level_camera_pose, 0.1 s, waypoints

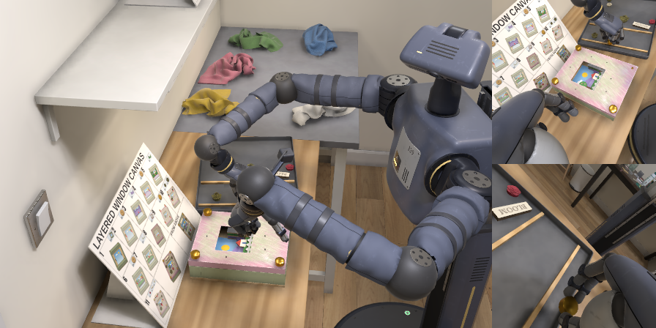R -21 1102 1364, 0 100 0, 99 0 12, 18, tips 15 30 124, 24 64 125, 6 64 125, -10 42 56, -22 41 51. L 33 858 940, 44 90 5, 66 -29 -69, 77, tips 15 -1 124, 24 -92 126, 6 -93 125, -10 -40 66, -21 -39 60. Base. Camera 1165, -1 59 81, 100 2 0
R495776591500600500599500512018t500500500i500500500m500500500r500500500l500500500 L508715485544590505566471431077t500500500i500500500m500500500r500500500l500500500 B500500500

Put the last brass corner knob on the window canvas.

R505770580500600500599500512004t501511497i498495499m500494497r500502499l501499501 Lt500501500i500499500l500500498
